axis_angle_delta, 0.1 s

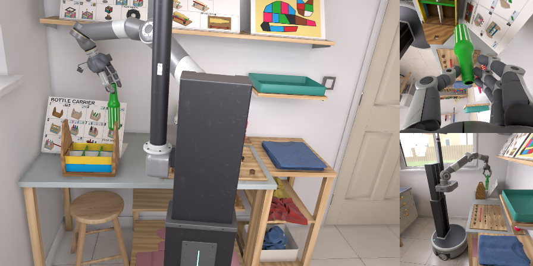R 538 458 389, 17 -42 -89, 98 19 10, 24, tips 0 -23 175, 30 32 178, 0 25 179, -30 32 178. Base. Camera -971 51 814, 92 -2 -38, 1 -100 9

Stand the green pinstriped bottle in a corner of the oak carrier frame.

position: -2.5 1.6 -0.7; rotation: 0.35 -0.26 -0.90 1.1; gripper: 0.9; thumb: 0.0 1.3 -0.5; index: 0.0 0.0 0.0; middle: 0.0 -1.7 -0.6; ring: 0.0 0.0 0.0
